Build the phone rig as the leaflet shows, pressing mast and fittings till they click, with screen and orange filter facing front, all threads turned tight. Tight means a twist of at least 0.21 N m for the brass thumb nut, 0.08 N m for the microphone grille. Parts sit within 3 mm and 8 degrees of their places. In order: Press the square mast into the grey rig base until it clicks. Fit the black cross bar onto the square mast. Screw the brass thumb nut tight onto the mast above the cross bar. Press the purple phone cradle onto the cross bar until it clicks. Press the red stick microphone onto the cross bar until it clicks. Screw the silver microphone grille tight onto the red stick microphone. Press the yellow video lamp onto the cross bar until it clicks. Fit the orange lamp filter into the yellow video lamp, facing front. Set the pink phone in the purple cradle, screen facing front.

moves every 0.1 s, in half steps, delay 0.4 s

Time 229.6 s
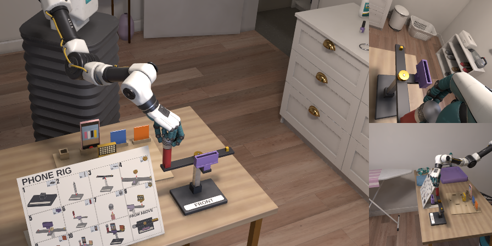C535 R500773612500600500597500474030t516524625i524568626m506569626r491540561l479540555e424742672

R496496501498596501500
R496496501498594501500r499501499l500501499
R496496501499594503500
R496496501501590502500
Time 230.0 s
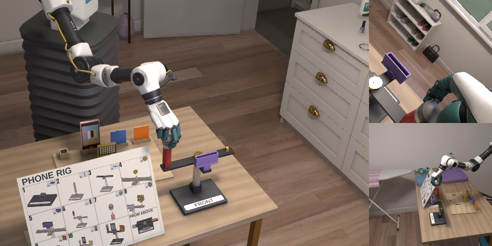C535 R500773611501600501559500419029t516524625i524568626m506568626r491541558l479540553e427750680

R495496504498578501500m500492498r500502499
R495496504498562501500
R495496504498548501500
R495496504500528500500
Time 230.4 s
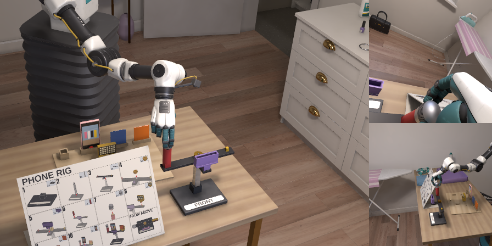C535 R500773611500600500494500400029t516524625i524567625m506568626r490542556l478541551e440746688

hold
hold
Rt499514497i499494499
R497496503500494500500t500507499i500497500m500497499
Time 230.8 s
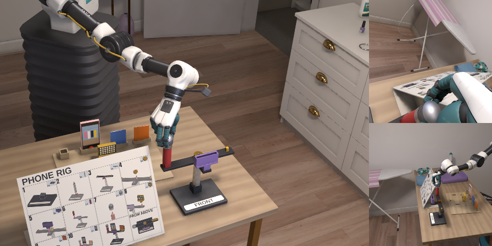C535 R500773611500600500453500411029t516523625i524567625m507568626r490543556l478541551e451731689

R497496503500484500500t500499500i500501500m500501500
R497496503500466500500t500498500i500502500m500502500
R497496503500450500500t500496500i500504500m500504500
R497496503500434500500t499494500i500507500m500508500r500498502l500499502
R499496503500416500500t499496500m500506500r500499504l501497503
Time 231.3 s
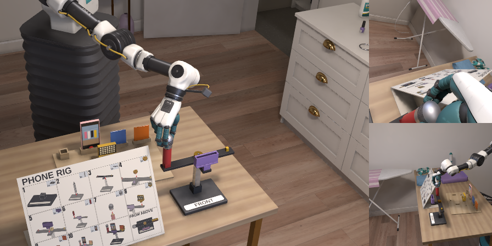C535 R500773611500600500453500412030t516523625i524568626m507568626r490543556l478541551e452728689

R500496504499404498500t499499499m500503499r500498507l500498505
R499496503499396498500
R499496503500390500500r500500504l500500502
R500494504500392500500i500499500r500500502l501500502
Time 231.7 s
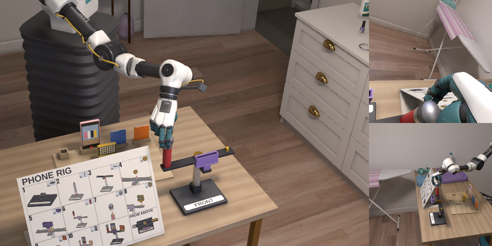C535 R500773611500600500485500401039t516519625i524572626m507573626r490543556l478541552e444742689

R500494504501396497500r500500502
R500494504501400497500
R500494504501406497500r500500502l500500502
R500494504501418497500r500499501
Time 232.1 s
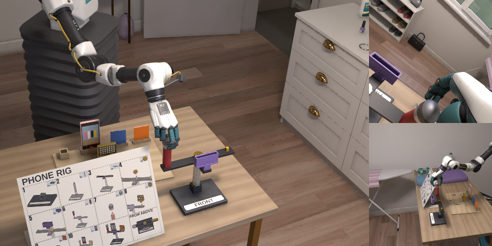C535 R500774611499600500556500417043t515518624i524576626m507576625r490541563l478539557e429750682

R500494504502430499500
R500494504502444499500
R498494507502466499500
hold
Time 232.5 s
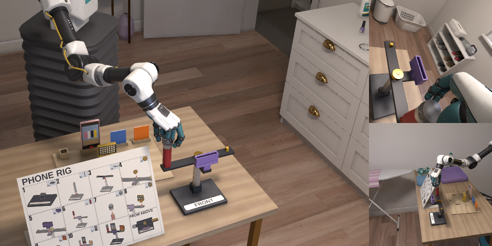C535 R500773611499600499597500475042t515518624i524575626m507576625r490541565l479539558e424744673

R495496504
hold
hold
hold
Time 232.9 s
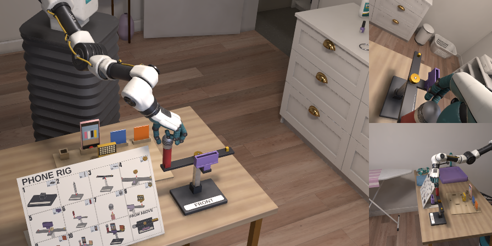C535 R500773612500600500599500515042t515518624i524575626m507576625r490540566l479539560e431731670

hold
R500494504
hold
hold
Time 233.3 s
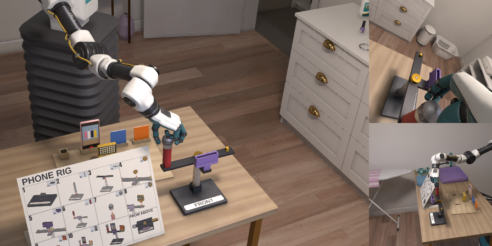C535 R500773611500600500599500516042t515518624i524575626m507576625r490540566l479539560e431730670

Ri500498500m499499500
Rt500504500i500494500m499495500
hold
Rt500504500i500494500m500495500
Rt500504500i500494500m500495500
Ri500494499m500495500
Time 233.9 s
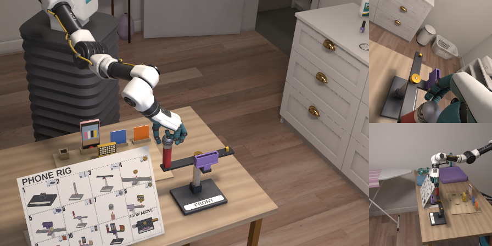C535 R500773611500600500599500516042t515518624i524574626m507576625r490540566l479539560e431730670

Rt500498500i500499499m500495500
Rt500504499i499496499m500499499
Rt501510499i499494499m500498499r500501498l500501498
Rt501513498i499493499m500497498r500500497l501500497
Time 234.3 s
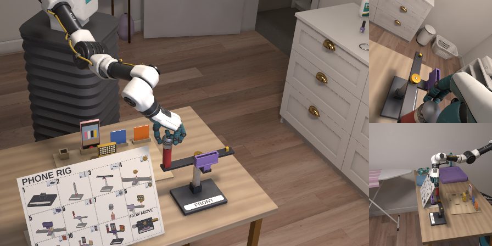C535 R500773611500600500599500516032t515522624i524568626m506569625r490540566l479539560e431730670

Rt501511498l501501497
R497496503498516501500t501512498i499492498m500494498r500500497l501501497
R497496503498540501500r500500497
R497496503499560498500i498491498r500500497l500500498
R497496503499576498500t501513497r500500497l500500498
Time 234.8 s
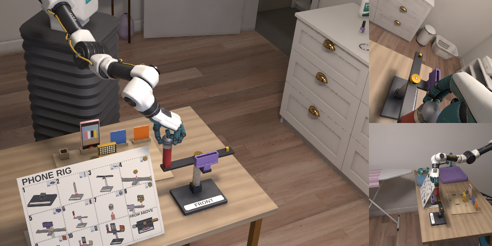C535 R500773611500600500599500516030t515523624i524567626m506568625r490541564l479539558e431730670

R499496503500588500500l500500498
R499498503500594500500m500493498r500501497l500501498
R499498503500596500500l500501498
R499496503500594500500
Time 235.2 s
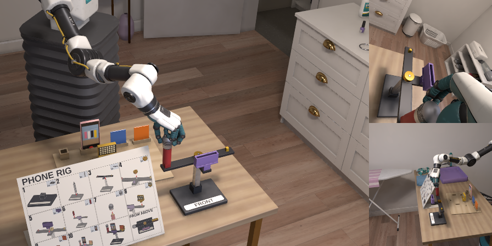C535 R500773611500600500600500491029t515523624i525567626m506568625r490540561l479540555e425739671

R498496501500596500500r499501499l500501499
R496498501498596501500
R497496503498596501500
R497496503501594502500m500495498r500502499
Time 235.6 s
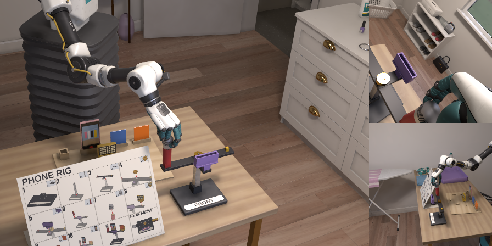C535 R500773611500600500573500432029t515523624i524567626m506568625r491541557l479541552e425749679

R497496503501586502500
R497496503499570503500
R497496503498556501500
R495496504500540500500
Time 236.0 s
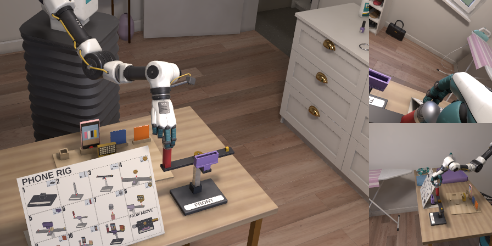C535 R500773611501600500512500401029t515523624i524567626m506567625r490542556l478542551e438747687

hold
hold
hold
hold
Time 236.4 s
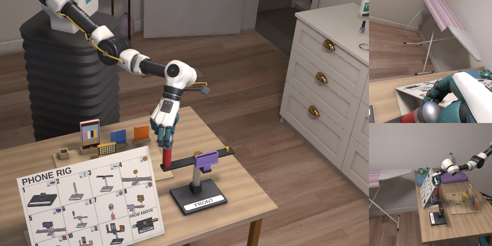C535 R500773611500600500460500408029t515523624i524566626m506568625r490543556l478542551e450732689

hold
R498496505500494500500t501507499i500496499m500497499
R498496505500486500500t500499500i500499500m500499500
R497496503500468500500t500498500i500502500m500502500
R497496503498452501500t499496500i499504500m500504500
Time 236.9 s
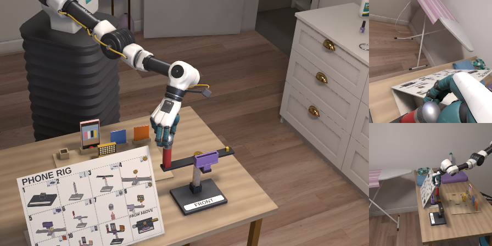C535 R500773611500600500452500412029t515523624i524566626m506567625r490543556l478542551e453727689

R499496503499434498500t500494500i499510500m500507500r500499502l500499501
R499496503499418498500t500495500i500509499m500506500r500496504l501498505
R499496503500404500500t500499500i500505499r500499505l500499503
R499496503500394500500t500502500i500500499r500499503l500499505
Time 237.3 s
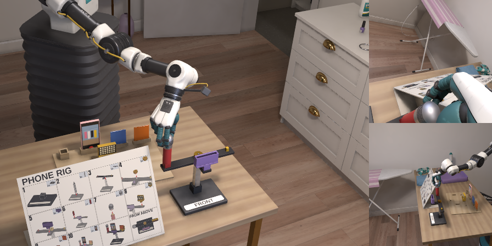C535 R500773611500600500463500407032t515521624i524567626m506568625r490543556l478542551e450734689

R499494503500392500500r500501504l500499504
R500494504499394498500i500499500
R500494504501394497500r500500503l501499502
R500494504501402497500r500500502
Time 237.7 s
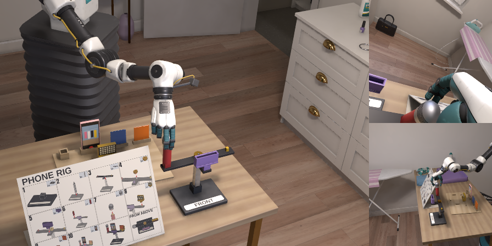C535 R500774611500600500519500402045t515516624i524577625m506575625r490541560l478540555e437748686

R499494503502406499500
R499494503502418499500r500499501l500500501
R499494503501432497500r500499501
R498494505499444498500r500499501
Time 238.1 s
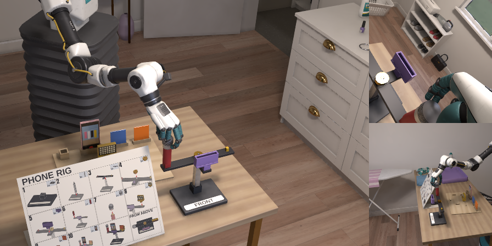C535 R500774611499600499583500444042t515518624i524576625m506575625r490541564l478539559e424748677

R498494505500466500500
R498494505500488500500
hold
hold
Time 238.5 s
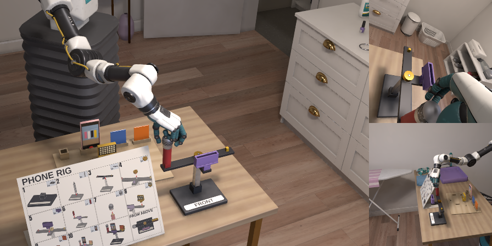C535 R500774611500600500600500501042t515518624i524576625m506575625r490540565l479539560e428736671

hold
Rt500501500m500499500
R498496505t500505500i500496500m500495500
hold
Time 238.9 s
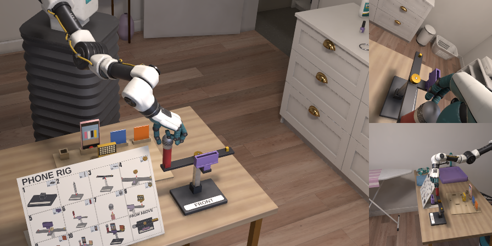C535 R500773611500600500599500516042t515518624i524576625m506575625r490540566l479539560e431730670

Rt500505500i500496500m500495500
Rt500501500i500496500m500495500
Rt500499500i500496500m500495500
Ri500496500m500500499
Ri500496501m500501500
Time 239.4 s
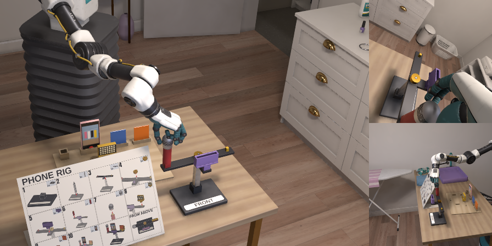C535 R500773611500600500599500516036t515521625i524573625m506572625r490540566l479539560e431730670

Ri500498500
Rt500507499m500496500l500500499
Rt501511498i499497498m500494498r500500497l501500497
R497496503500516500500t501507499i499498499m500496499
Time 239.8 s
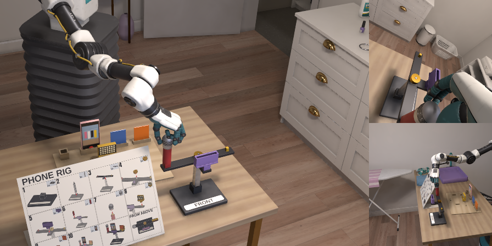C535 R500773611500600500599500516033t515521625i524568625m506568625r490540566l479539560e431730670

R497496503500540500500t501507499i499497499m500496499r500500497
R497496503500560500500t501509498i500496499r500500497l501500497
R497496503500576500500t500509498i500495499m500495498
R499496503499588498500t500511498i499494499m499493498r500500497
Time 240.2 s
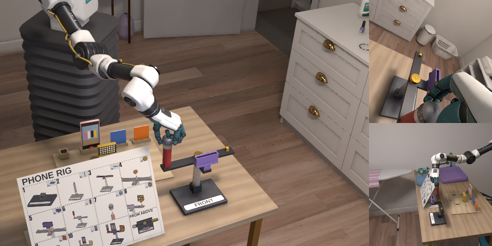C535 R500773611500600500599500515031t515523624i524568625m507568625r490540564l479539558e431730670

R499496503499594498500t500511498i499493499r500500497l500500498
R499496503500594500500l500500498
R499496503500594500500r500501498l500501498
R499496503500596500500t501512497i499494498
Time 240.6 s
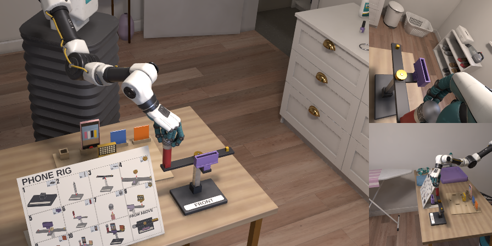C535 R500773611500600500595500468030t515523624i524568625m507568625r490540561l479539555e424743673

R499496503500598500500
R497496503501596502500r499501499l500501499
R497496503499592503500
R497496503499586503500
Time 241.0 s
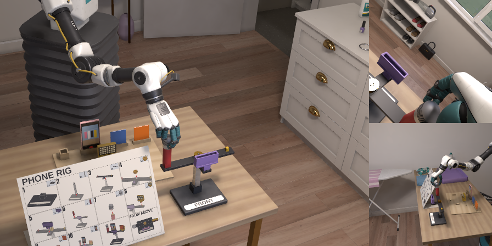C535 R500773611501600500553500415030t515523624i524567625m506568625r491540558l479540553e428750681

R497496503500572500500t500512498r500501499l500501499
R497496503500558500500
R497496503500540500500
Rr500502499
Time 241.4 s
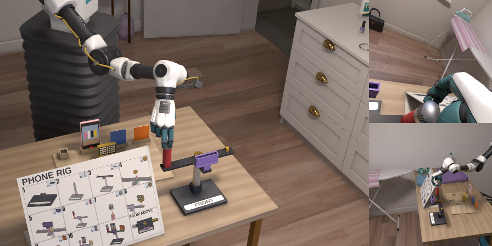C535 R500773611500600500488500401029t515523624i524567625m506567625r490541557l479541552e441744688

R497496503500504500500
Rt501511498i499496499m501495498
Rt501509498i499497499m501496498
hold
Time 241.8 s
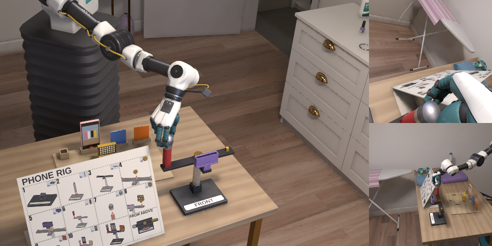C535 R500773611501600500453500412030t514523624i524567625m506567625r490542556l478542551e452729689

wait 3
R495496504
hold
hold
R497494503498494501500t501507499i500497500m500497499
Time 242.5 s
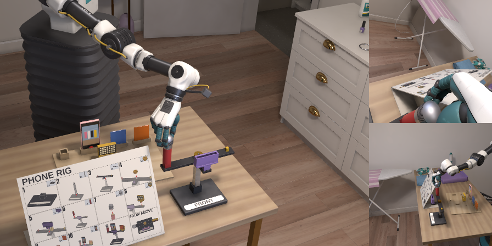C535 R500774611500600500452500412030t514523624i523568625m507568625r490543556l478542551e453727689

R497494503498486501500t500502500i500499500m500499500
R497496503500468500500t500499500i500501500m500501500
R496496501500450500500t499497500i500503500m500503500
R496496501500434500500t499496500i500505500m500505500
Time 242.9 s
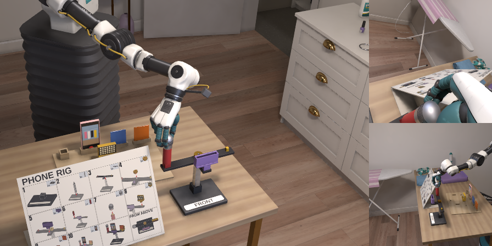C535 R500774611500600500453500412030t514522624i523568625m507568625r490543556l478542551e452728689

R499496503500418500500
R500496504500404500500t500498500
R500496504500394500500t501500500i500502500m500502500r500498504l500499504
R500494504499392498500m500502500l500499503
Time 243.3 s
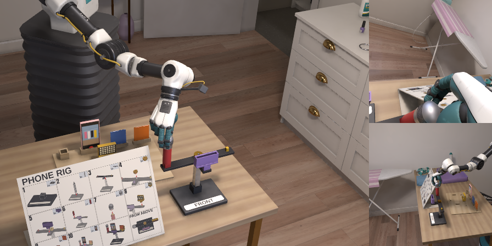C535 R500773611500600500479500402035t515520624i524570625m507570625r490543556l478542551e447738689

R500496504501392497500r500498507l501498506
R500496504502396499500i500501500r500499504l500500503
R499494503502400499500r500500504l500500503
R500494504501406497500r500500502l500500502
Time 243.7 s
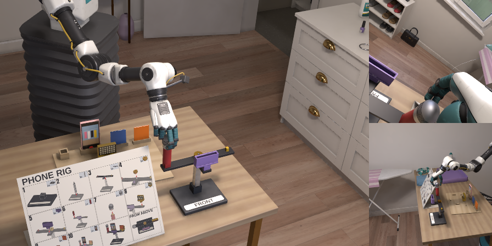C535 R500774611499600500547500412041t515518624i524574625m507574625r490542558l478541553e433750684

R500494504501416497500r500500502
R499494503501430497500r500500502
R497494503502446499500l500500501
R498496505500468500500r500499501
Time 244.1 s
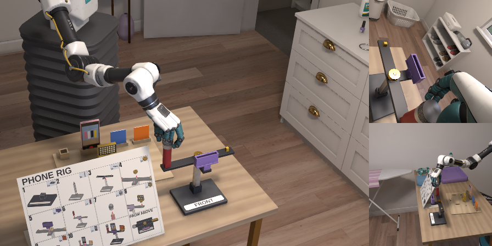C535 R500774611499600499594501467042t515518624i524575625m507575625r490541563l478540557e424746675

R498496507
R496496506500498500500l501499501
hold
hold
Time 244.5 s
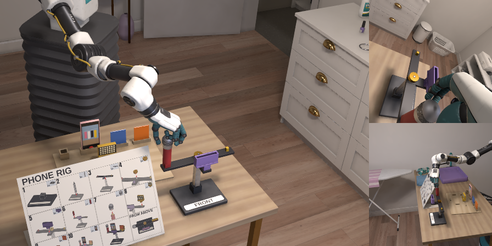C535 R500773611500600500599500514042t515518624i524575625m507575625r490541566l478540559e430732670

Rt500505500i500496500m500495500
hold
Rt500505500i500495500m500495500
Rt500504500i500496500m500495500
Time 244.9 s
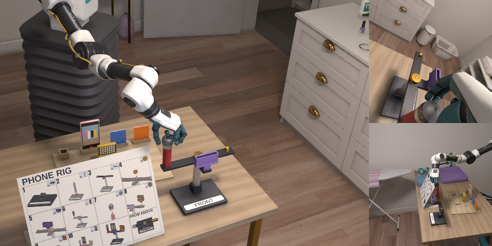C535 R500774611500600500599500516042t515518624i524575625m507575625r490540566l479539560e431730670

Rt500499500i500496500m500495500
Rt500501500i499500500m500499500
Rt500506499i500499500m500498499l500500499
Rt501512497i500497499m499496498r500500497l500500498
R497496503500506500500t501515497i500494499m499494498l501500497
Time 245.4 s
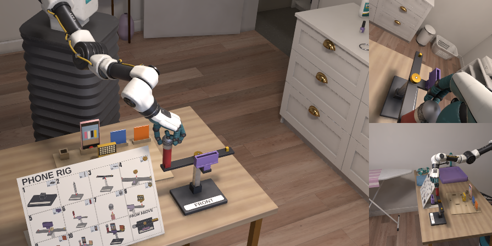C535 R500774611500600500599500516032t515522625i524570625m507569626r490540566l479539560e431730670

R497496503498528501500t501513497r500500497
R497494503498550501500i499494499m500493498r500500497l501500497
R497494503499568498500r500500497
R499496503499584498500i499493498r500500497l500500498
R499496503500590500500r500500497l500500498
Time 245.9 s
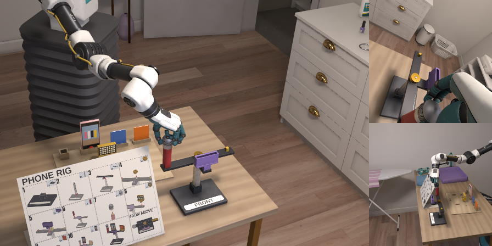C535 R500774611500600500599500512030t515524624i524569625m506569625r490540563l479539557e431731670

R499496503500594500500
R499496503500596500500r499501498l500501498
R498496501500596500500
R498496501500596500500
